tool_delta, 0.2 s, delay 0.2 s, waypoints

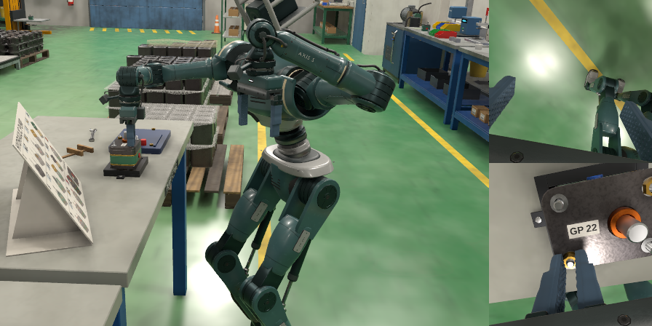R -347 514 1649, 0 100 0, -3 0 100, 12. L 42 329 1209, 1 100 -1, -58 1 81, 110. Base. Camera 623, 1 33 94, 100 -3 0

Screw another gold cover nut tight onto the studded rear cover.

R500500499500500558488 L500500500 B500500500
